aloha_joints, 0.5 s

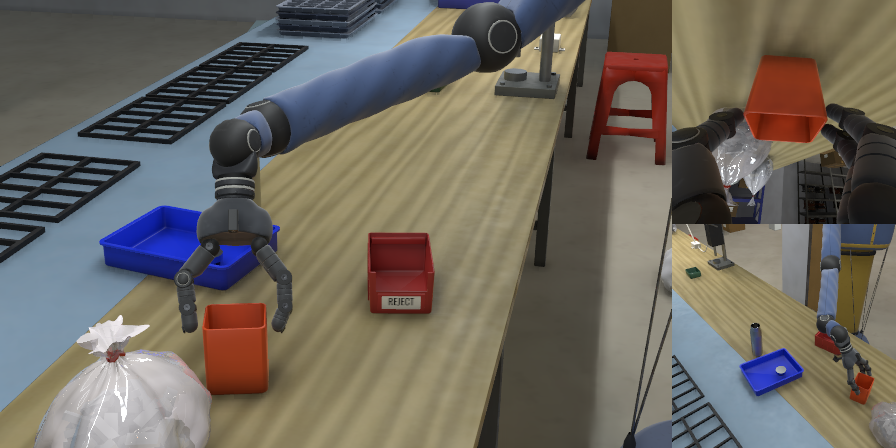R joints 57 -1 14 25 -42 -62 -122, 1122 -75 102, 25 49 -83, -90 44 -2, 107, tips 0 -65 177, 15 64 178, -15 64 178. Torso joints 850. Camera 1594 1096 770, -44 -81 -38, -88 48 -1
[0.994, -0.021, 0.250, 0.429, -0.741, -1.079, -2.122, 0.70, 0.000, -0.065, 0.177, 0.015, 0.064, 0.178, -0.015, 0.064, 0.178, 0.850]

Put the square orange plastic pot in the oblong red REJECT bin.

[0.993, -0.022, 0.249, 0.431, -0.741, -1.080, -2.121, 0.55, 0.000, -0.058, 0.177, 0.015, 0.050, 0.178, -0.015, 0.052, 0.178, 0.850]
